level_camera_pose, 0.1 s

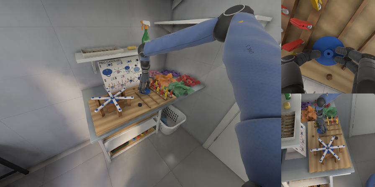R 38 477 723, 0 100 0, -50 0 -87, 38, tips 0 -31 159, 15 29 160, -15 29 160. Base. Head -10 35. Camera 515, 0 58 82, 100 0 0
R510619431500600500450500413038t500500500i500500500m500500500 B500500500 E500500

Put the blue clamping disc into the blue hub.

R510619431500600500450500413028t500507500i500495500m500495500 E501500
